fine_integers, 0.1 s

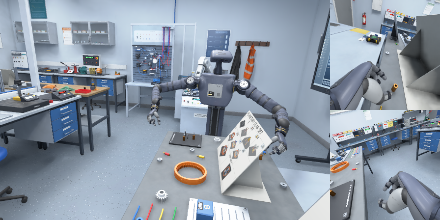R 583 -331 55, 36 68 -64, 89 -46 0, 12, tips 15 28 124, 15 66 126, 6 44 74, -10 41 66, -21 39 59. L 678 412 52, 42 -63 -65, -83 -56 0, 18, tips 15 -24 124, 15 -70 125, 6 -43 74, -10 -40 66, -22 -39 60. Base. Camera 1823 246 562, -89 -37 -28, -39 92 3
58253,-33108,5510,-21470,-13028,-10037,1242,1510,2769,12440,1507,6643,12561,648,4379,7407,-999,4052,6628,-2144,3878,5916,67808,41160,5180,22528,-11916,10267,1780,1485,-2392,12429,1499,-6997,12549,641,-4347,7395,-1000,-4026,6596,-2167,-3905,5957,0,0,0

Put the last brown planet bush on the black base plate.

58242,-33111,5536,-21469,-13029,-10038,1228,1521,2807,12441,1492,6610,12553,635,4319,7328,-1002,4052,6629,-2132,3889,5911,68156,40583,4709,22541,-11908,10270,1784,1541,-2375,12431,1488,-6987,12545,637,-4353,7411,-1003,-4033,6607,-2169,-3976,5872,-1,2,2
